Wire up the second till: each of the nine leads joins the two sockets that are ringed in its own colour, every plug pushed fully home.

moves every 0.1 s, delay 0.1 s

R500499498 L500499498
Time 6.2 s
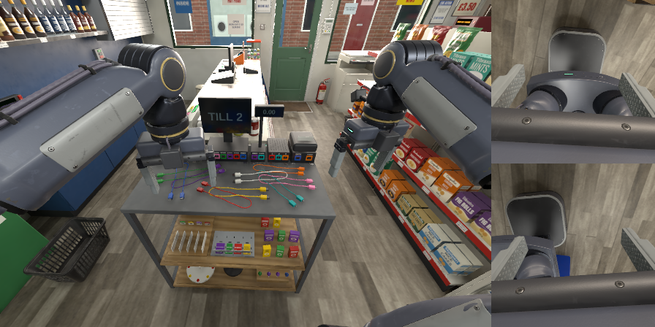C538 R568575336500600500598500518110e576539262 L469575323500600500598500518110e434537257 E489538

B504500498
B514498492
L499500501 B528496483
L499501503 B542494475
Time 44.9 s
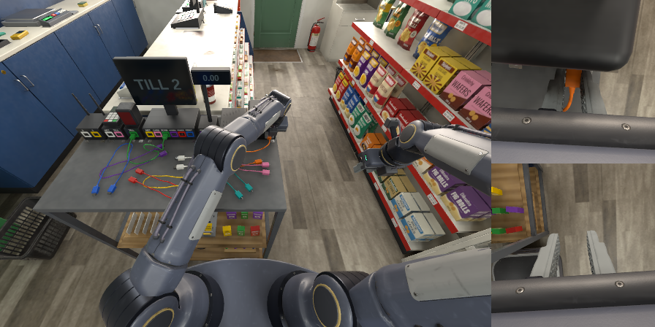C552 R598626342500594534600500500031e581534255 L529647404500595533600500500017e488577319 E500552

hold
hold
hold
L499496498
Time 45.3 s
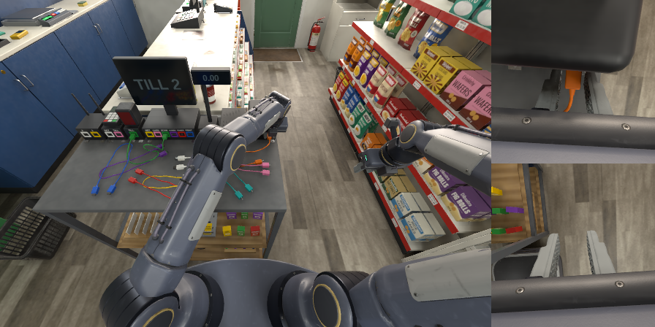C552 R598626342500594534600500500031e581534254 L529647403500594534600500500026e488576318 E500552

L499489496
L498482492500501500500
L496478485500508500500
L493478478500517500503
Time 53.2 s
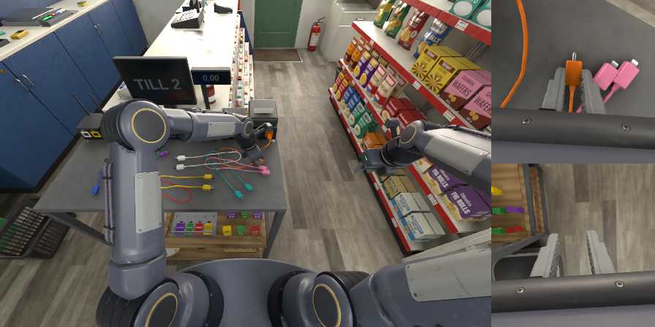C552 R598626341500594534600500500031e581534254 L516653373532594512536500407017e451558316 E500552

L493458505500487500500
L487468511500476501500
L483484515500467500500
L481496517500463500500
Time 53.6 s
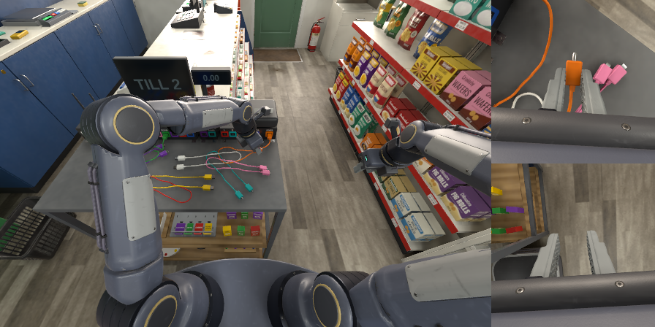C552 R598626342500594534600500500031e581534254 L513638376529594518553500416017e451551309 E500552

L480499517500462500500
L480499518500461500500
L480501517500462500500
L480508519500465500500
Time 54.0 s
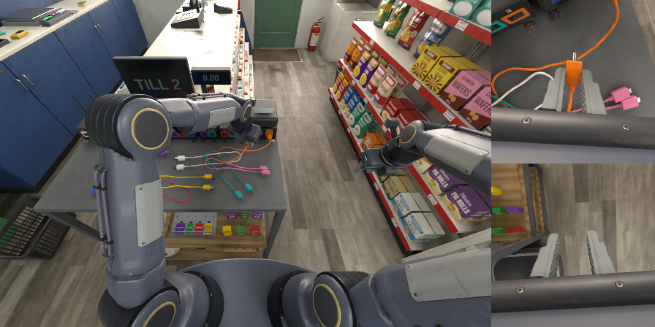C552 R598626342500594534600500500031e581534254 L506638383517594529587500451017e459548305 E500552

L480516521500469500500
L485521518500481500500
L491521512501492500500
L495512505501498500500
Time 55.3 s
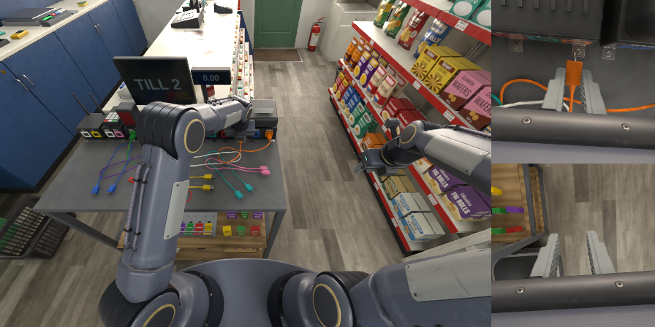C552 R598626342500594534600500500031e581534254 L497647398500594534600500500017e469558313 E500552

L500499513
L499499516503500500500
L499499519505500500500
L499499516
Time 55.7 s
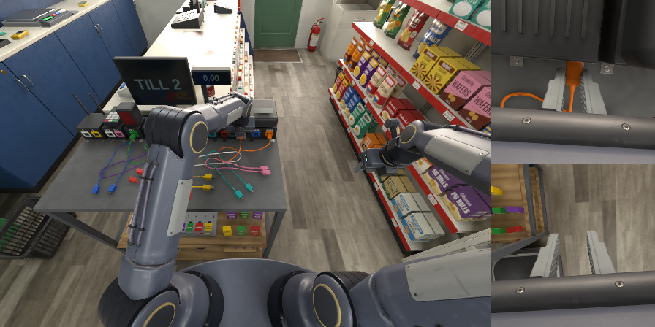C552 R598626342500594534600500500031e581534255 L497647404500594533600500500017e470562317 E500552

L499499516505500499500
hold
hold
L499499508503500499500
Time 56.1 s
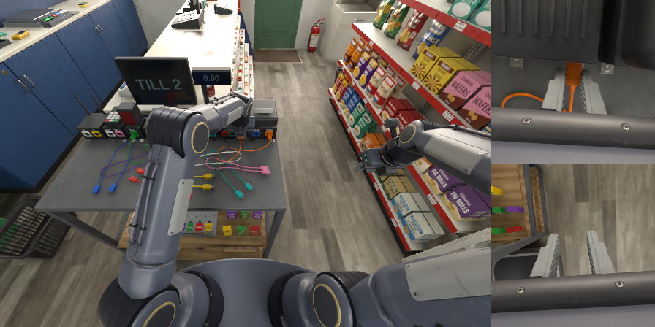C552 R598626342500594535600500500031e581534256 L497647404500594533600501499017e470563318 E500552

L499499501502500499510
L499499500501500499509
L500499500
hold
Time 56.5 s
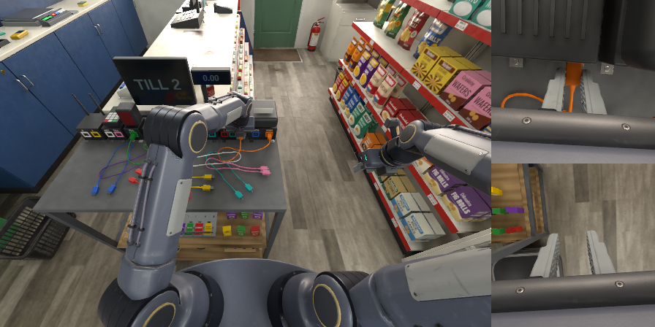C552 R598626342500594534600500500031e581534255 L497647403500594533600500499017e470562316 E500552

hold
hold
L499497498
L499492496
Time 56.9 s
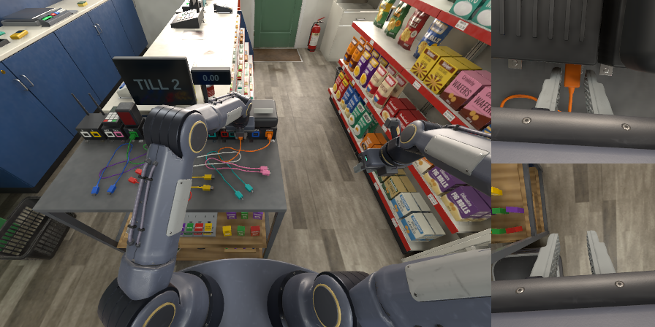C552 R598626341500594534600500500031e581534254 L497647403501594534600500499026e470561316 E500552

L499485494
L499476494500500500503
L499470496500500500506
L499473502
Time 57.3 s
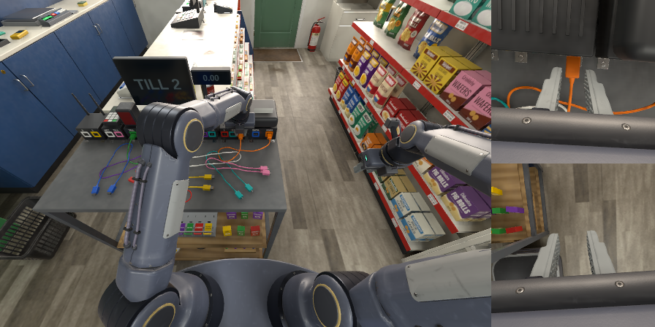C552 R598626341500594534600500500031e581534254 L497640401501594534600500499026e469558314 E500552

L499482507
L498492506
hold
hold
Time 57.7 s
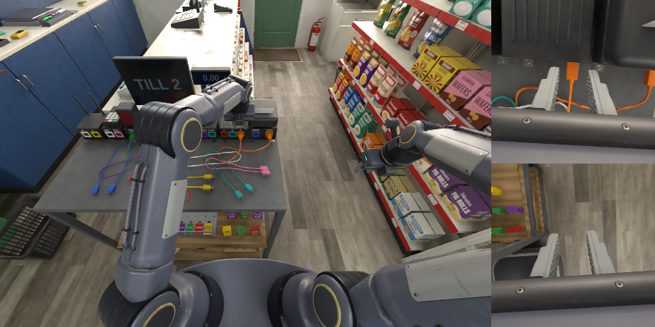C552 R598626341500594534600500500031e581534254 L497633404500594534600500499032e468558313 E500552

hold
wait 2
L500509499501500500492
L500518499
L499524499
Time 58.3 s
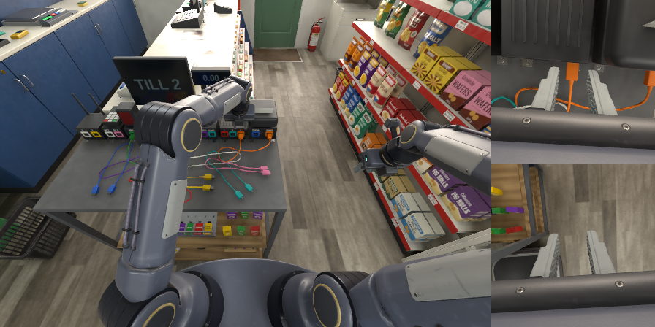C552 R598626341500594534600500500031e581534254 L497635404501594534600500499032e468558313 E500552

L499524499
L499520499
L499516498
L499509499
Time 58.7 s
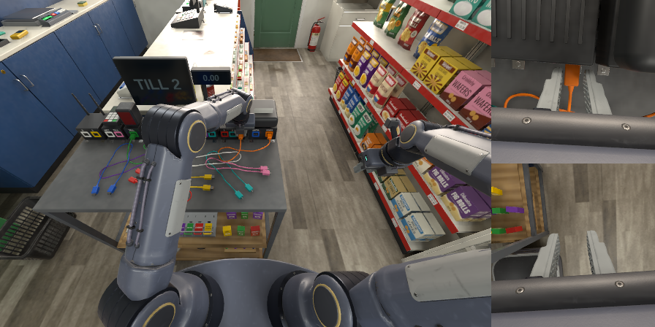C552 R598626341500594534600500500031e581534254 L497645404500594535600500499024e470561315 E500552

L499502499
hold
L499499499500500500476
L499499499
hold
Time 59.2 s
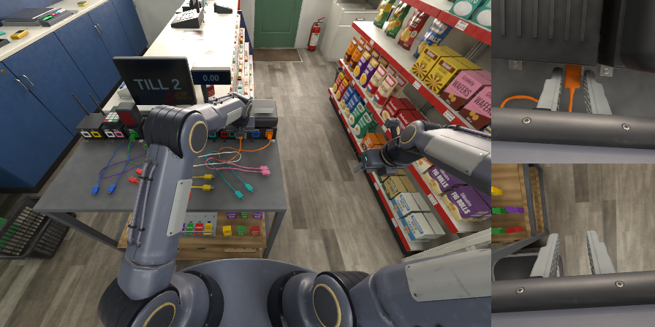C552 R598626341500594534600500500031e581534254 L497647403500594535600500499024e470562316 E500552

hold
hold
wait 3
L500499493
L500499486
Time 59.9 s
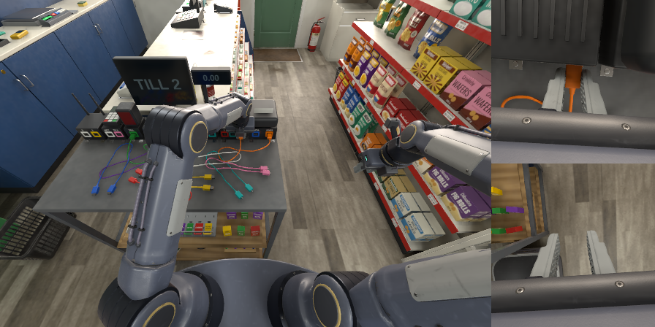C552 R598626341500594534600500500031e581534254 L497647403500594534600500499017e470561316 E500552

L500499480
L500499478
L499499483
L498500486
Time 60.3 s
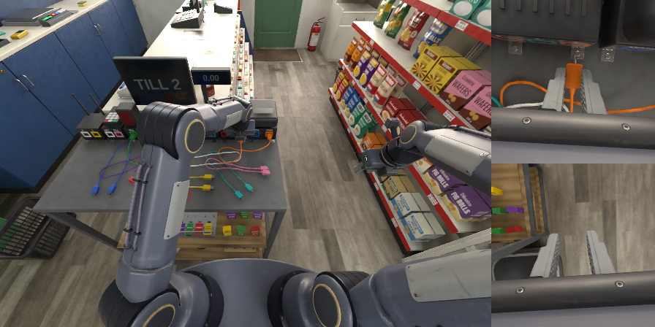C552 R598626341500594534600500500031e581534254 L497647397500594535600500499017e470557312 E500552

L499499491
hold
hold
hold
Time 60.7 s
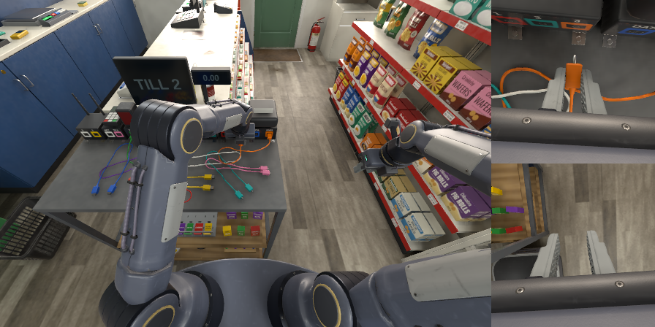C552 R598626342500594534600500500031e581534254 L497647394500594535600500499017e469555310 E500552

L497489498500499500500
L493479497500496500500
L478475492500487500500
L462479487500477500500
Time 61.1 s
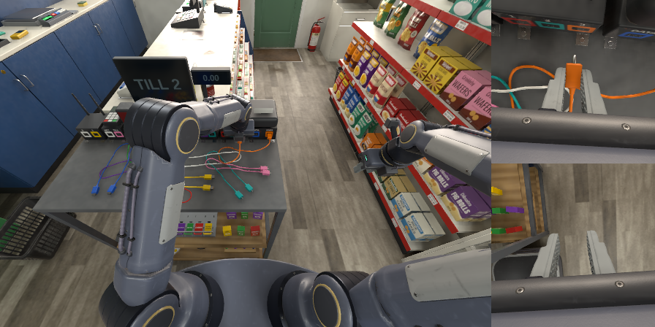C552 R598626341500594534600500500031e581534254 L495642393499594534600500504017e469553308 E500552

L450486483500469500500
L444495481500466500500
L442499480500464500500
L441499480500464500500
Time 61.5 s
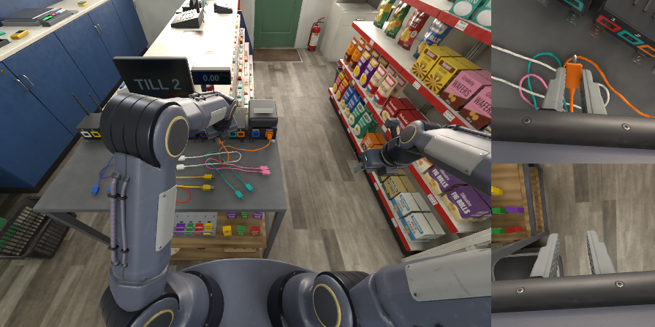C552 R598626342500594534600500500031e581534254 L473638386484594530587499548017e467546301 E500552

L442499479499464501500
L440500479500463501500
L441500479500464500500
L441499479500464500500
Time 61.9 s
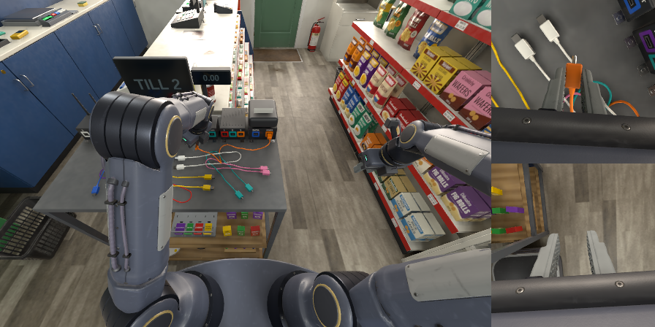C552 R598626342500594534600500500031e581534254 L452637379472594519556500583017e466544299 E500552

L443499480500464500500
L443501480500464500500
L448508482500468500500
L456516484500473501500
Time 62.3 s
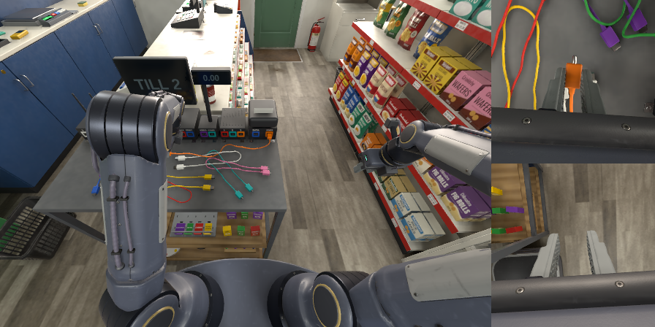C552 R598626342500594534600500500031e581534254 L424638369466594500498500600017e462546301 E500552

L474527490500484501500
L488535495500493500500
L498531498
L500521499
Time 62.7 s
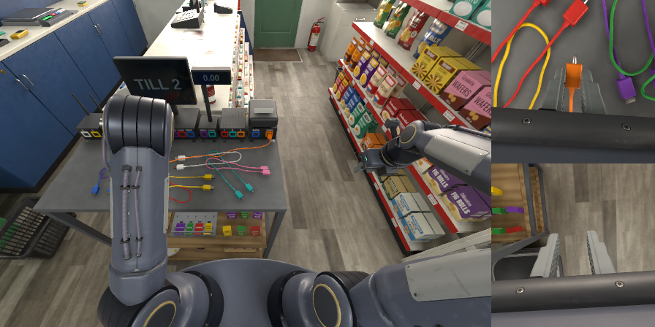C552 R598626342500594534600500500031e581534254 L415650366466594492478500597017e460552309 E500552

L500510499
L500503499
hold
hold
hold
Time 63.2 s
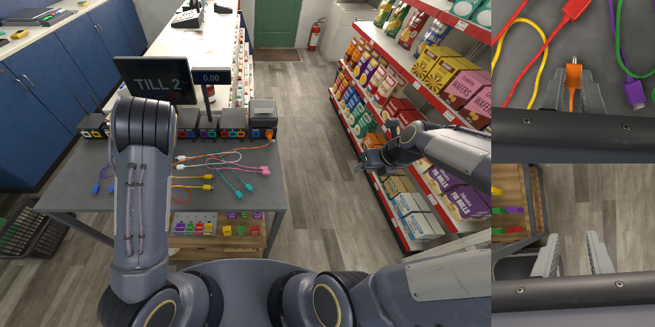C552 R598626342500594534600500500031e581534254 L415654366467594493478500598017e460554311 E500552

hold
L499499499500500500510
L499499499500500500509
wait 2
L500500499
hold
